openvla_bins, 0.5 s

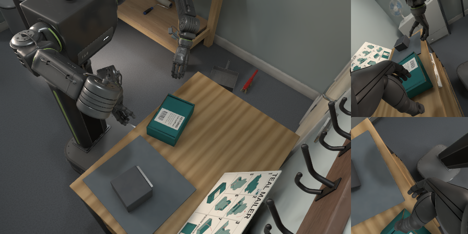R -191 11 1106, 69 69 22, -59 36 73, 62, tips 13 2 105, 18 76 106, 3 77 105, -11 77 102, -23 77 91. L 5 -208 1204, -8 57 82, 27 -78 57, 62, tips 13 -2 105, 17 -76 105, 4 -77 105, -11 -77 102, -23 -78 91. Base. Camera 1868, 7 -56 -83

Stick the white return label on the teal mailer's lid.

128 128 128 128 128 128 196 128 128 128 128 128 128 128 128 128 128 128 128 128 128 128 129 128 128 128 128 128 196 128 128 128 128 128 128 128 128 128 128 128 128 128 128 128 128 128 128
